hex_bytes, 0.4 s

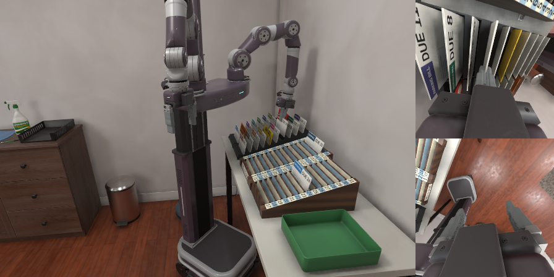R -104 277 835, 0 100 0, -64 0 -77, 94. L 420 471 1448, -18 98 -2, -98 -18 -6, 2. Base. Camera 671, -2 37 93, 100 5 0

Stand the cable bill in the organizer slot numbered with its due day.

7FB802800800800800000AA38CF5B38007E27F6FFF800800800
